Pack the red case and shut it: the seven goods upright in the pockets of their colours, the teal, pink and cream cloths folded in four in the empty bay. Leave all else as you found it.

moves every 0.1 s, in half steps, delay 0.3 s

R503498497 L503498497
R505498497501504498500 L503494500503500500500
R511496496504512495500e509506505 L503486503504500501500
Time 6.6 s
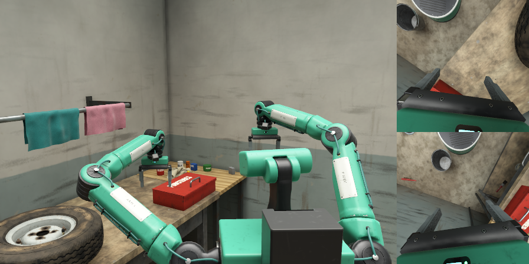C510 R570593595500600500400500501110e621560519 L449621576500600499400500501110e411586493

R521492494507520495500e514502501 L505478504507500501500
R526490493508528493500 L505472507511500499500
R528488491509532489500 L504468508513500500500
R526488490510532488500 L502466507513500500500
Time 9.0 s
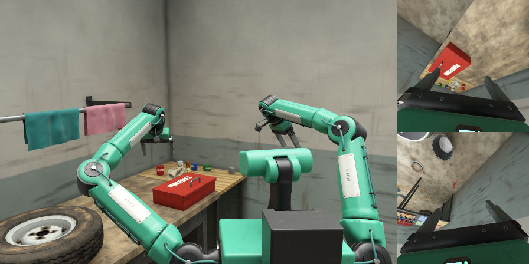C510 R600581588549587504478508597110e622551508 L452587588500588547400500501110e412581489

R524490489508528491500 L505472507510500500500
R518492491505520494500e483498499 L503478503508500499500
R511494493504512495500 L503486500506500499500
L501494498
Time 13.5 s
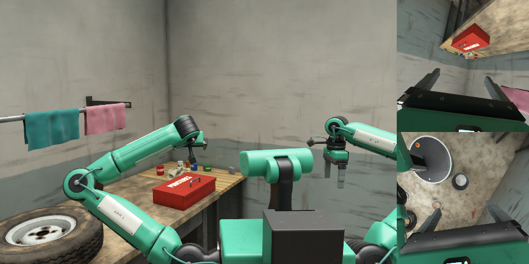C510 R624604535499600500500500600110e692578479 L487573553500550587400500500110e406585481

B511506549
B512507556
B513508563
B514509568
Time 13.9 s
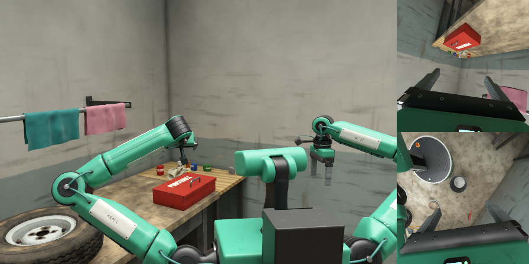C510 R613604545499600500491500600110e686578495 L475573549492550586400500490110e401585471

L498498496 B516510573
B516511577
B516511579
B517511579
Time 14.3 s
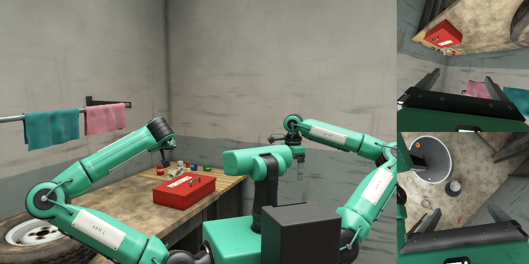C510 R588604560500600500472500596110e669578525 L451573538476550583404500472110e394585447

B517511580
B517510579
B516510577
B516510574
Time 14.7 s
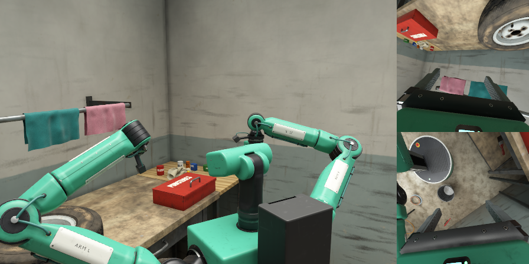C510 R552604572500600499450500587110e640578557 L424573519457550575413500450110e390585417

B515510569
B513508563
B512507557
B511506550
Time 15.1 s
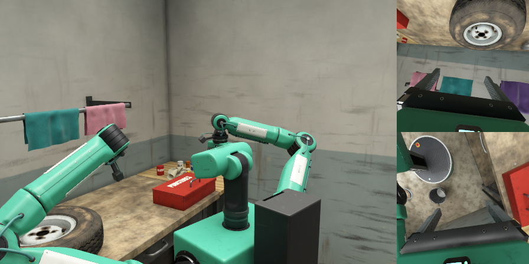C510 R515604576500600499431500573110e604578582 L404573494440550563428500431110e394585386

B509506541
B507504533
B505503524
B503502515
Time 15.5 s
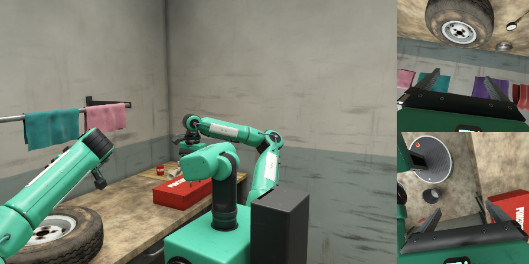C510 R488604572500600499420500559110e574578594 L392573472430550551441500419110e402585365

hold
hold
hold
hold
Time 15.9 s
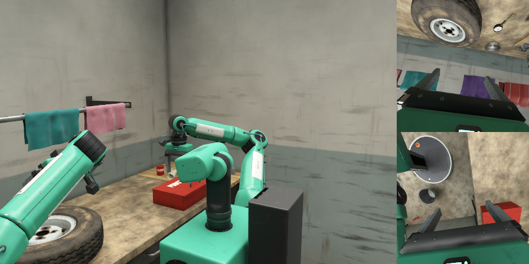C510 R476604569500600499415500553110e560578597 L388573462426550546447500415110e407585356

hold
B501499500
B507494500
B517486500
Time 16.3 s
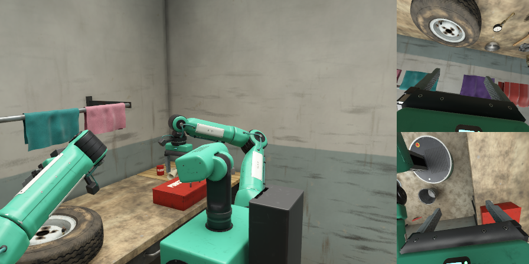C510 R476604569500600499415500553110e560578597 L389573462426550546447500415110e407585356

B529477500
B538470500
B544465500
B545463500
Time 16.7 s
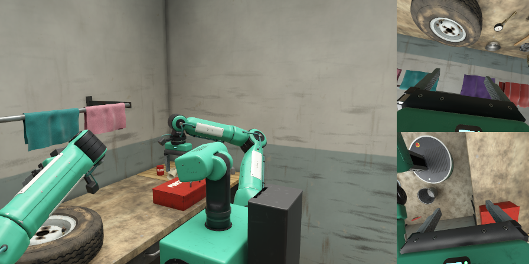C510 R475604571500600500415500553110e558578602 L388573463426550546447500415110e405585360

B544463500
B540467500
B533474500
B523481500
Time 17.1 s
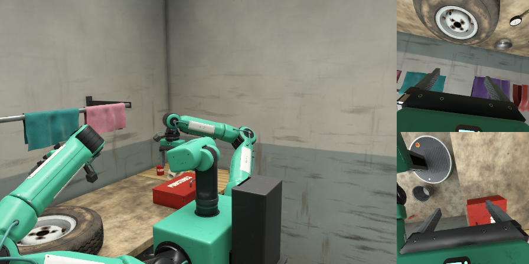C510 R467605593500600499415500553110e551578624 L380573485426550546447500415110e398585382

B512490500
B504494500
B502488500
B503475500
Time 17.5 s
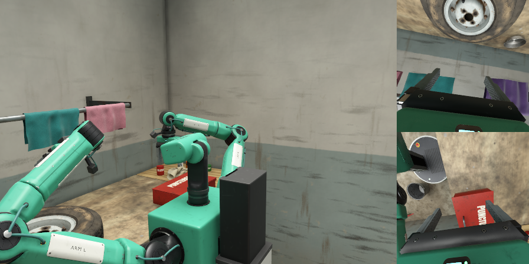C510 R460605614500600499415501553110e545578642 L373573507426550545447500415110e392585400

B506462499
B509452499
B510445499
B510441499
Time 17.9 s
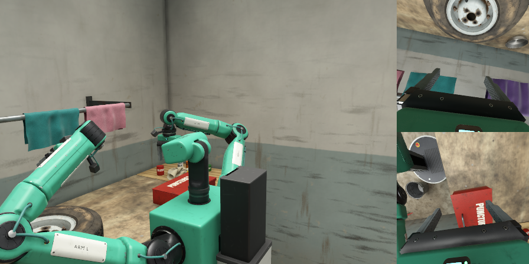C510 R462604617500600500415500553110e547578647 L375573509426550546447501415110e394585406

B510439499
B510440499
B510443499
B509450499
